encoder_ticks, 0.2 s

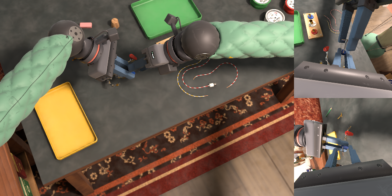R joints 81 28 -79 106 -105 55 76, 776 145 143, 29 64 -71, 17 -76 -63, 35. L joints 105 47 -114 94 146 -66 94, 785 167 112, -29 -65 -71, -91 41 0, 12. Torso joints 452. Camera 337 276 964, 38 -14 -91, -33 -94 0
2973,2366,1153,3258,848,2672,2910,35,3239,2577,755,3112,3704,1294,3121,12,452

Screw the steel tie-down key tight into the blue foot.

3000,2370,1120,3259,860,2647,2589,35,3240,2577,755,3113,3703,1293,3122,0,451
